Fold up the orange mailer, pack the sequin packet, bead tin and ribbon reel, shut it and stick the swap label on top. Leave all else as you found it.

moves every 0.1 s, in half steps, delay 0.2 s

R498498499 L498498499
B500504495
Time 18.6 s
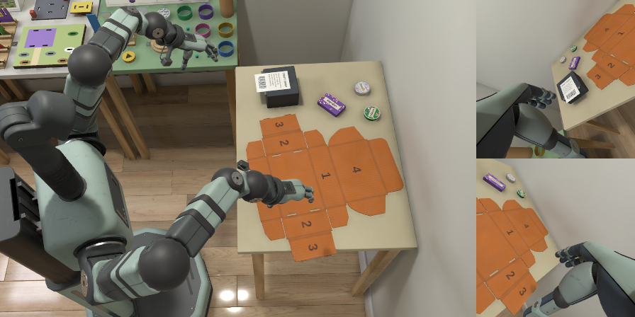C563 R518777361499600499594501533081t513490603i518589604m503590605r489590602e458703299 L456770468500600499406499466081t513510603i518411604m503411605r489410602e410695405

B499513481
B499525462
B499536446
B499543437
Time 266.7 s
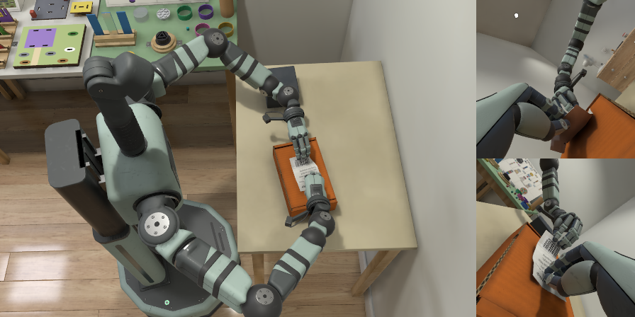C563 R536822393499588548497452588000t514537602i518547606m503547605r489547602e500769294 L530814412520563425493577563000t513469604i518460605m503460605r490463601e465776491

Rt497485504i500500499 L501490482533500507500i501500500r500499500
Rt497485503 L501494482539500509500t500501500m500499500
Rt497484503 L500498485539500509500t500501500i500499500m500498500r500498500
Rt496483503 L501498488537500508500t501501500r500498500
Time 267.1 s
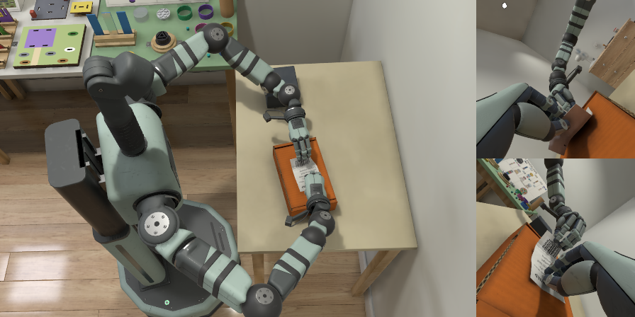C563 R536822393499588548496452588000t514536603i518547605m503547605r489547602e500769294 L530814409517578439490563577000t512471604i518459605m503459604r490462602e467763489

Rt496482504 L501500488535500508500t501505500i500495501m500494500r500494500
Rt496482504 L501502490533500507500t501510500i500488501m500489501r500489500
Rt496481503 L500506494529500506500t501514499i500485501m500488500r500485501
Rt496480503 L499508498526500505500t501516499i500485500m500487501r500485501
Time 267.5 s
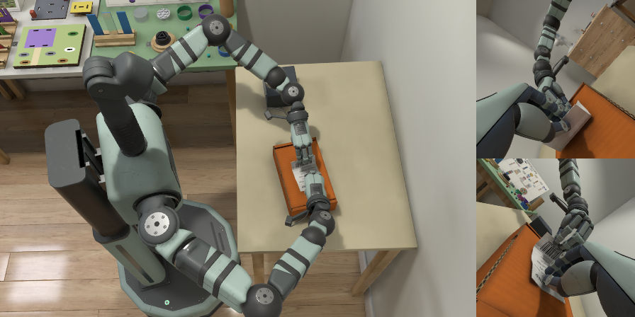C563 R536822394499588548496452588000t513535604i518547605m503547605r489547602e500769294 L531815408512591461487540591009t512475604i518455606m503453605r490456601e470750482

L499512502524500505500t501513499i500491499r500489501
Rt496479503 L498516506524500505500t501509499
L498516508524500505500t501505500m500498500r500497500
Rt496478503 L497516510524500505500t501503500
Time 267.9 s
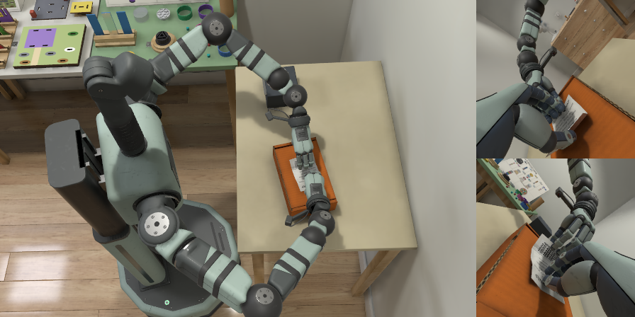C563 R536822394499588548496452588000t513535604i518547605m503547605r489547602e500769294 L530818408508597478486523596036t513490603i518441605m503441605r490441603e471744475

Rt495478503 L497512510522500504500t500501501
Rt495477503 L497508510518500503500t500497501
L498506506512500501500t499493501
L499502502506500502500t499492500
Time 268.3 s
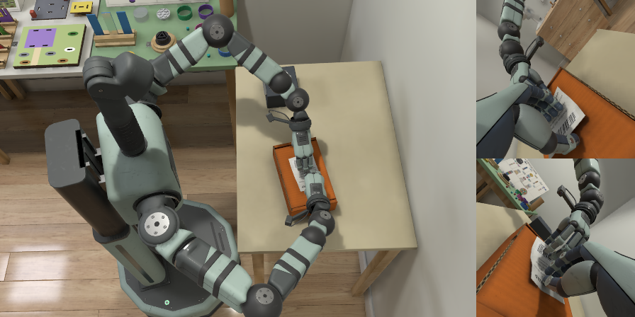C563 R535822394499588548496452588000t513534604i518547605m503547605r489547602e500769294 L530820411505600492486509599039t513492604i518441605m503440605r490440602e473740469

Lt500493500
Lt500495500
Rt496477503 Lt500496500
hold
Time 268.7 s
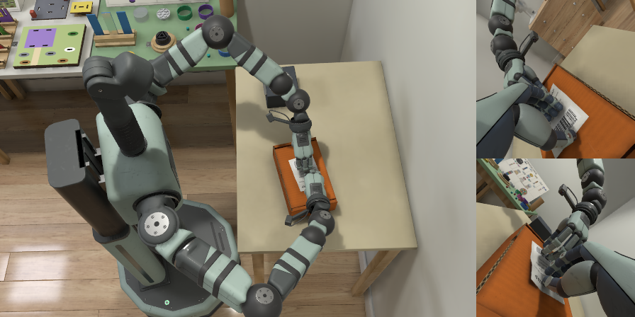C563 R535822394499588548496452588000t513534604i518547605m503547605r489547602e500769294 L530821411504600496486505599031t513484604i518441605m503440605r490440602e473739468

hold
L501502498
hold
L500502500
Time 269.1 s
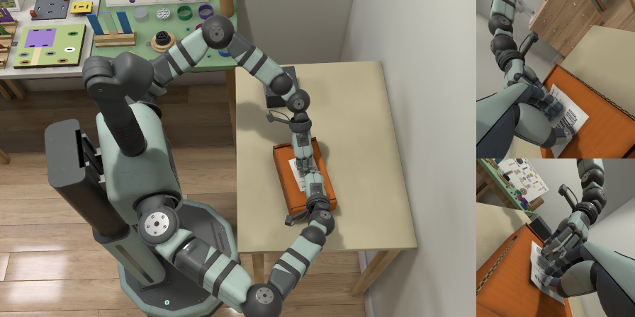C563 R535822394499588548496452588000t513534604i518547605m503547605r489547602e500769294 L530821411504600496486505599028t513481604i518441605m503440605r490440602e473739468

Rt495476503
hold
R497516495
R499508496
R500498494 L501500498
R501480488 L510496488498500506500
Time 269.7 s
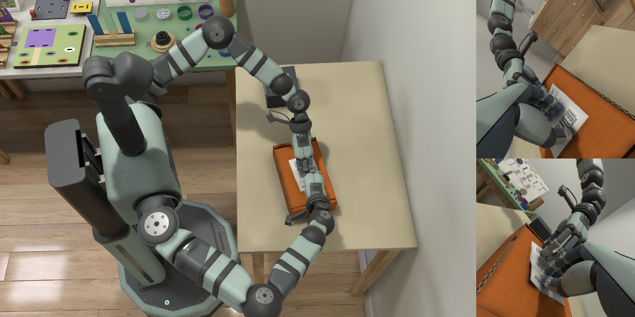C563 R535821394499588548496452588001t512533604i518547605m503547605r489547602e500768294 L530821411504600495486505599028t513481604i518441605m503440605r490440602e473739468

R502464478t497482501 L518494480497500510500
R506446458t499490500 L516502482498500508500
R507438446t503513499 L505512491
R503456459t504519498 L499516498500500500500
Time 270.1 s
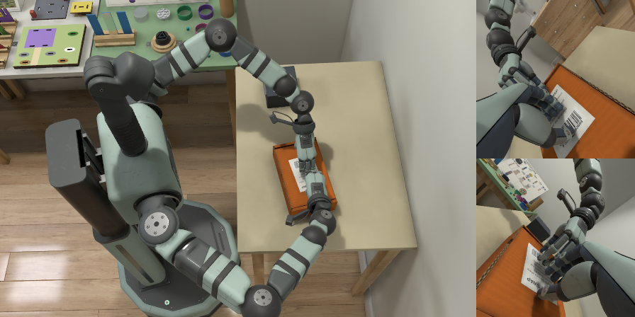C563 R536816391498588547497453588022t509513607i518547605m503547605r489547602e497765291 L533821408500600494486506599028t513481604i518441605m503440605r490440602e475742465

Rt503517498 L497514503
Rt502510498 L497516503
hold
hold
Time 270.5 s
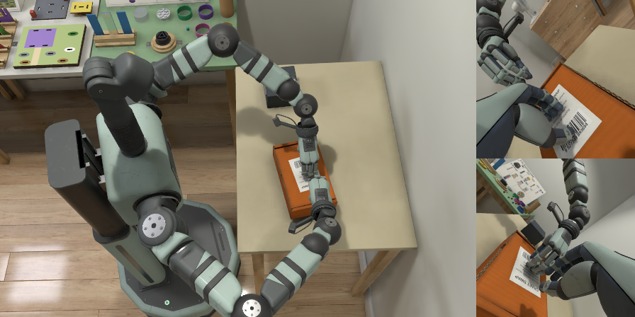C563 R537809384498588547497453588004t512530605i518547605m503547605r489547602e495763288 L533822408500600495486505599028t513481604i518441605m503440605r490440602e476743464

hold
Lt499501501
hold
hold
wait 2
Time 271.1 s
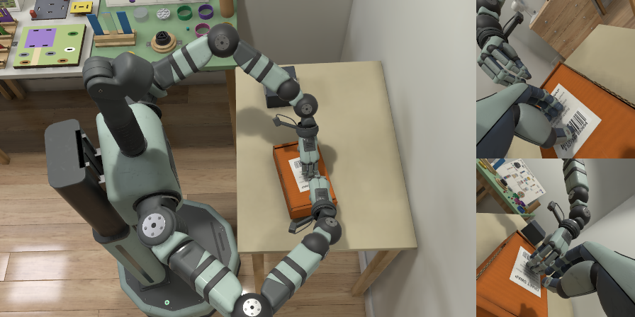C563 R537809384498588547497453588002t513532604i518547605m503547605r489547602e495763288 L533822408500600495485505599028t513481604i518441605m503440605r490440602e476743464

R502500501
hold
Lt498501501
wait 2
R494480476500506500500t500496500i500504500m500504500r500504500 L497506503498496499500t498506501i500496501m500496500r500496500
R490460447500512500500t500492500i500507500m500508500r500508500 L496494505496492499500t498510500i500493500m500493500r500493500
R486448432500516500500t500489500i500510500m500511500r500508499 L491476508494486498500t498516500i500490500m500490500r500490500
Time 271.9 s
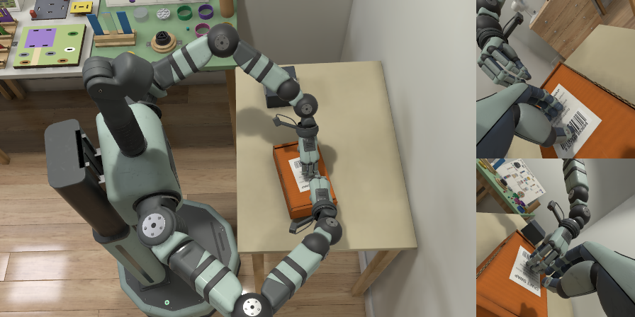C563 R538808382499588547498453588003t513532604i518547605m503547605r489548602e493763287 L533822408499600495485505599028t513480605i518440605m503440605r490439602e476742464

R484448433500516500500t500488500i500511500m500512500r500508500 L487456515495482496500t499519499i500489500m500489500r500489500
R483448435500516500500t500488500i500512500m500512500r500510500 L476444533493476496500t501512499i500488500m500489500r500488500
R486452440500514500500t500488500i500512500m500511500r500511500 L465442548493470496500t501509499i500489500m500489500r500489500e443464567
R492470462500508500500t500488500i500512500m500511500r500512500 L458442561491466495500t501504500
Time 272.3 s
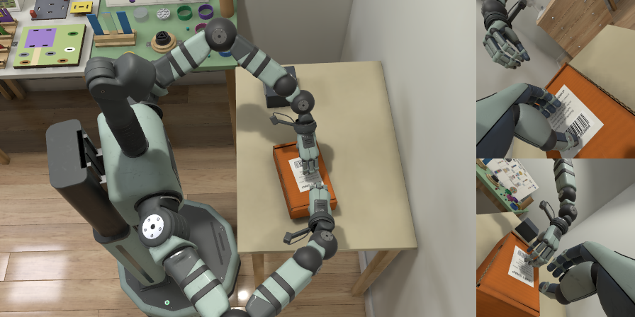C563 R536799370504588547507453588026t512520604i518558605m503559605r489556602e481763276 L532816410502600492475508596055t511497605i518429605m503429605r490428603e470737471

R495488488t500488500i500512500m500511500r500513500 L454444566491466495500
Rt500488500i500511500m500512500r500514500 L453450570493466496500
Rt500490500i500509500m500510500r500512500 L452450567493466496500
Ri500506500 L450448565493468496500
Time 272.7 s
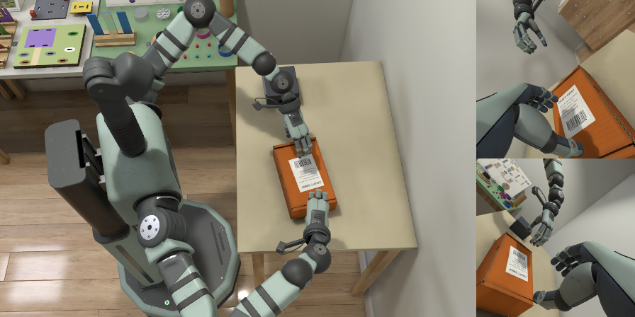C563 R535794363506588547512453587054t512506604i518573605m503573605r489571602e477764274 L524805422507599487453515587070t512503605i518420605m503420605r490420603e454730486

L453450562493470496500
L470468541497480497500
hold
hold
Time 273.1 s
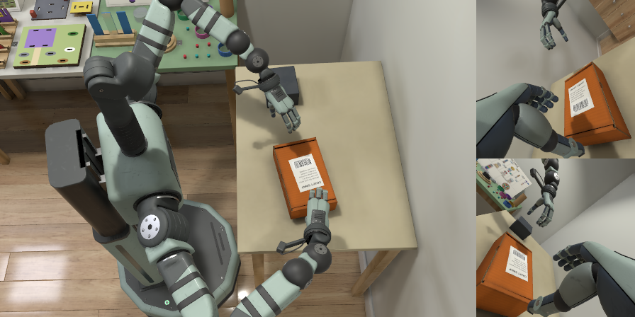C563 R535794363506588547511453587070t512498604i518580605m503581605r489581602e477764274 L515794434514598484435521573070t512503605i518420605m503420605r490419603e436727496

hold
hold
hold
hold
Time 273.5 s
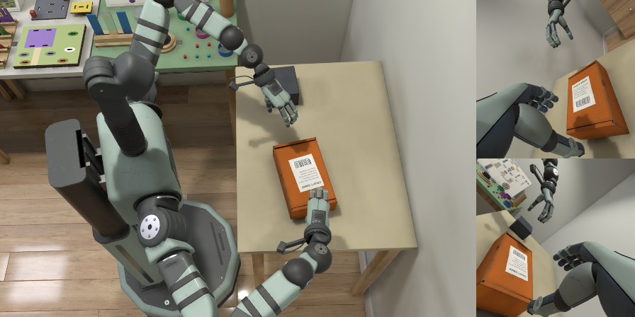C563 R535794363506588547512453587070t512498604i518581605m503581605r489581602e477764274 L515794435514598485434520573070t512503605i518420605m503420605r490419603e436727496

hold
hold
hold
hold
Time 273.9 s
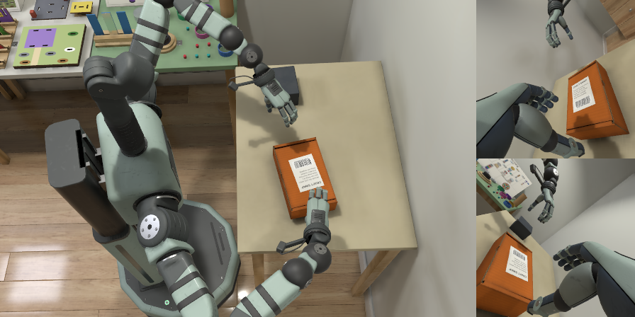C563 R535794363506588547511453587070t512498604i518581605m503581605r489581602e477764274 L514794435514598485434520573070t512503605i518420605m503420605r490419603e436727496

hold
hold
hold
hold
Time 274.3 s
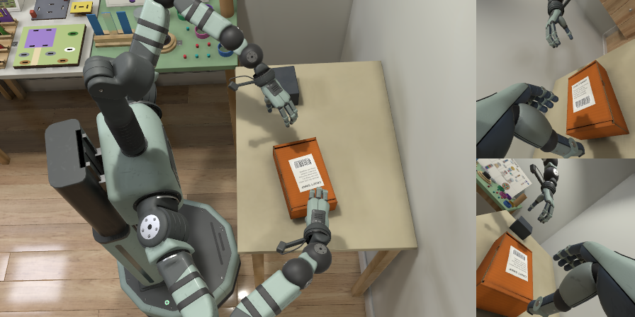C563 R535794363506588547511453587070t512498604i518581605m503581605r489581602e477764274 L514794435514598485434520573070t512503605i518420605m503420605r490419603e436727496

hold
hold
hold
hold
